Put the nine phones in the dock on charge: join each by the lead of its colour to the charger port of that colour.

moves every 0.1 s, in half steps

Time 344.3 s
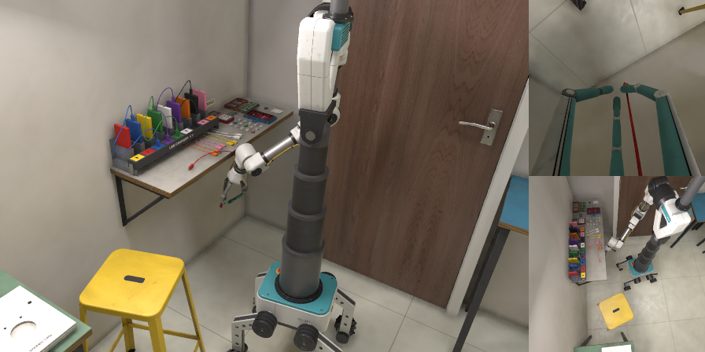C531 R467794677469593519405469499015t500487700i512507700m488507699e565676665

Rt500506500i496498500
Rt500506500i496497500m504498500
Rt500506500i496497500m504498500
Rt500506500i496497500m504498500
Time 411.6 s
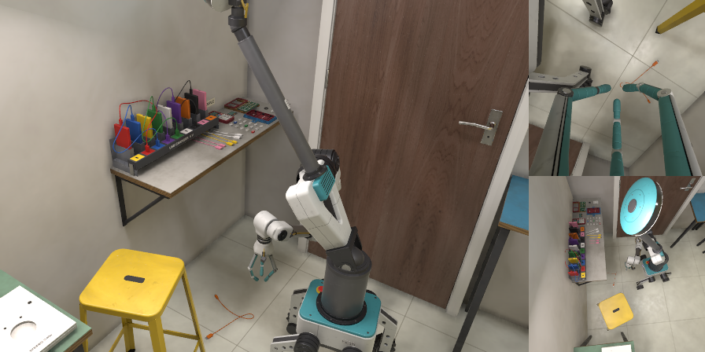C531 R509844609497600499413498550025t500481699i516509700m484509699e582803656

R517514526506506482500t500505500i496497500m504498500e333416710
R529518543511512478500t500501500i499500500m500500501e383424647
R519514534508510480500t500504498i494497498m505497498
R506508516504508484500t500502500i498499500m502499500
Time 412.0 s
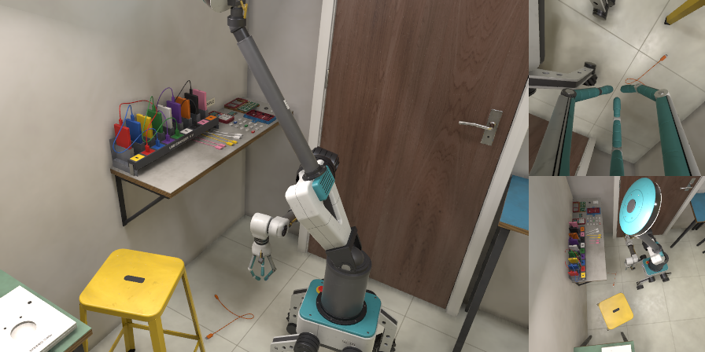C531 R511847613507600503415504553017t500485699i512507699m487508699e561792682

R496506506502504486500t500502500i497498499m504498499
R494506504502504488500t500504500i496497499m505497499
R492506504504504488500t500500501i501501501m500500501
R494504504504504490500i502501501
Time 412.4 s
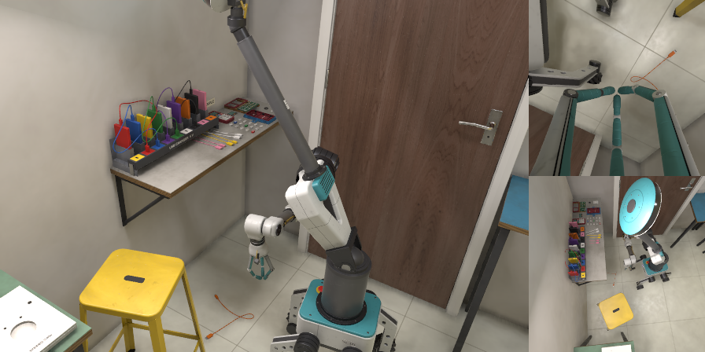C531 R511848615514599504417509556007t500489699i508504698m492505698e557793681

R488510508502506496500
R473530523500516512500t500499500
R459552541497526526500
R447568557497536536500
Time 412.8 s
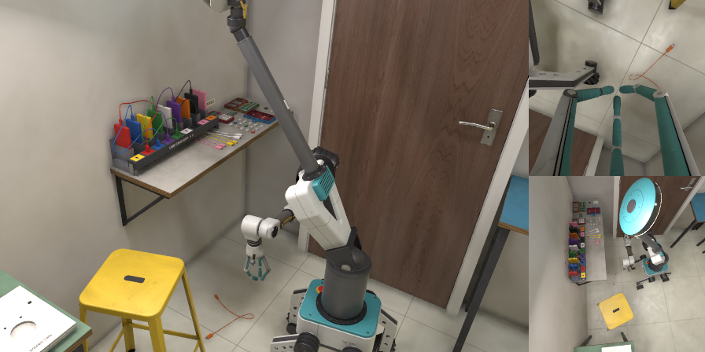C531 R507853618511599504422506562013t500487700i511506699m489506700e559792682

R441576563497538538500e565472540
R434580564501540530500e543482523
R432580564502542520500e520494506
R431580562502542514500e504504492
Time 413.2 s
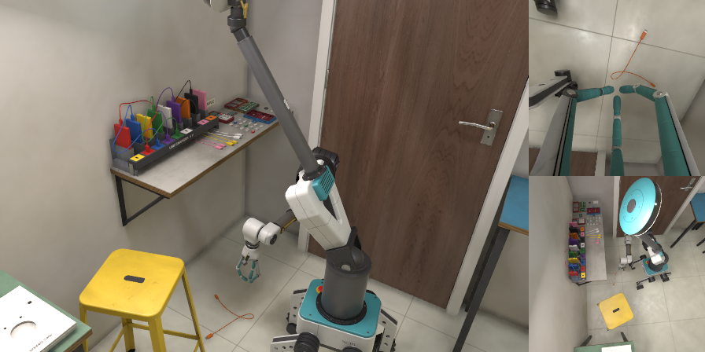C531 R495866629495600503438494579013t500487700i511506699m489506700e567789687

R431582562502542510500e494512486
R431584560502540508500e487516478
R433588556500538506500e479520473
R435590554500536504500e471522469
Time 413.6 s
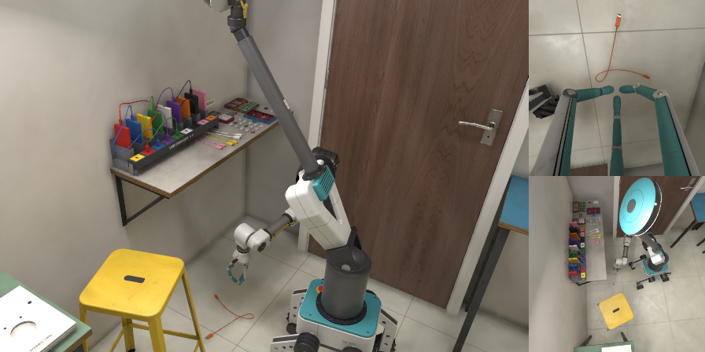C531 R483881639491599505459491591013t500487700i511506699m489506700e565791683

R435592552500534502500e461524463
R435594550500532500500e453524459
R437596549498528500500e445522455
R439600545498526498500e435522450
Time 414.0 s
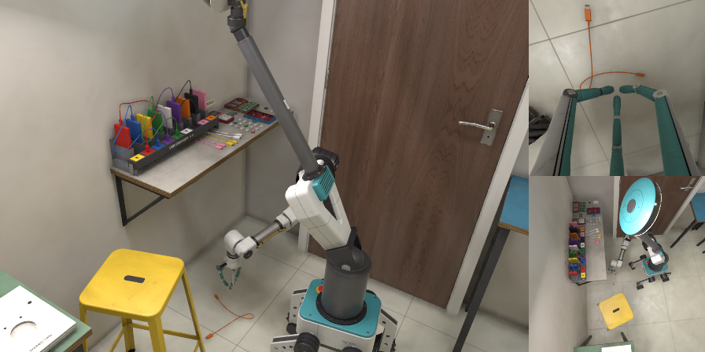C531 R472897648493600506477492597013t500487700i511506699m489506700e558795677

R441598543498526496500e427518446
R445594539498524496500
R451584535498522496500
R459568529498516498500
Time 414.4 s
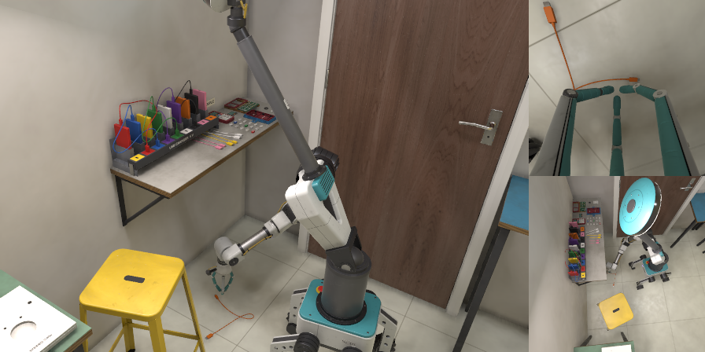C531 R463914655496600505491494599013t500487700i511506699m489506700e545798668

R471548521498512498500
R484526512
hold
hold
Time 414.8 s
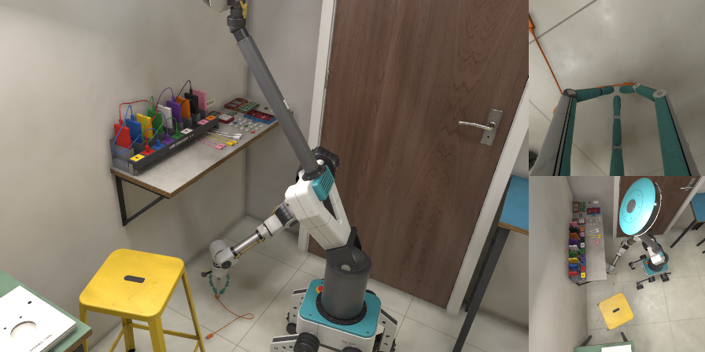C531 R459921658498600504496496600013t500487700i511506699m489506700e538798663

hold
hold
R500510502
R498522502
R496532502
